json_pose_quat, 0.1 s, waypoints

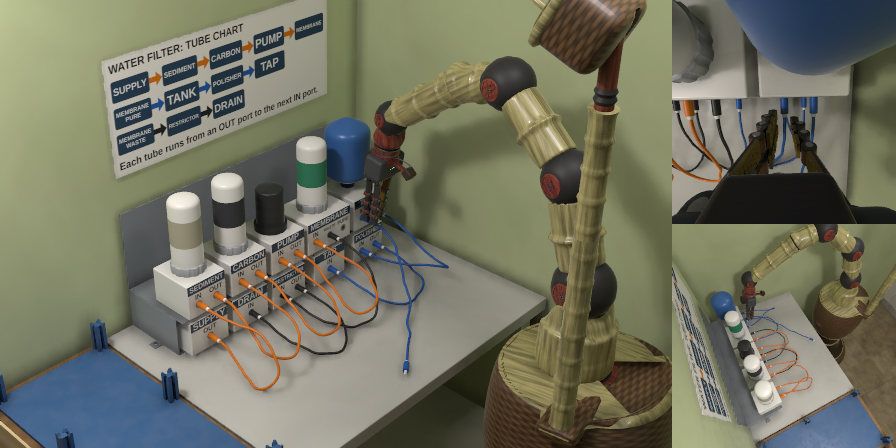R 665 -204 163, 17 -2 -99, -13 -99 0, 20. Camera -545 1661 1418, 50 -70 -50, -81 -58 0
{"arm": {"position": [0.665, -0.204, 0.163], "rotation": [0.005, 0.994, -0.063, 0.086], "gripper": 0.020}}

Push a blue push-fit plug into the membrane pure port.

{"arm": {"position": [0.633, -0.181, 0.184], "rotation": [-0.002, 0.996, 0.008, 0.085]}}
